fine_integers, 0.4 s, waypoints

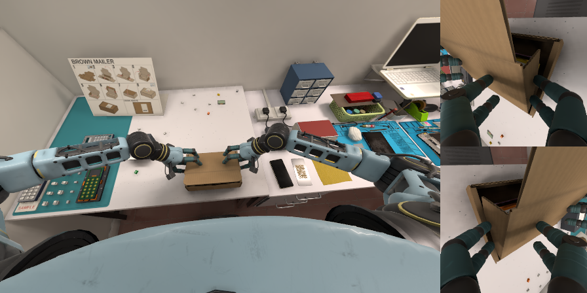R 368 -83 918, 4 56 -83, 15 82 56, 67, tips 19 -41 131, 19 42 131, -19 41 131, -19 -40 131. L 369 92 920, 3 -56 -83, -15 82 -56, 59, tips 18 37 131, 19 -39 131, -19 -31 130, -19 34 131. Base. Camera 119 -5 1486, 49 -4 -87, -8 -100 0
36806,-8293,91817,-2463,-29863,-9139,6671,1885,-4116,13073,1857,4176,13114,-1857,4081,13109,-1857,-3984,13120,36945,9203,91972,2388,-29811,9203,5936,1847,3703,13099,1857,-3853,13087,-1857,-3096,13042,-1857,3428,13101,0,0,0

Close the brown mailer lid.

34855,-8924,90672,-3973,-30313,-5648,8136,1885,-4816,13073,1857,4973,13098,-1857,4782,13109,-1857,-4784,13120,38639,10099,94263,2355,-29827,9189,6587,1847,4007,13079,1857,-4326,13104,-1857,-3398,13053,-1857,3824,13105,5,-3,-2
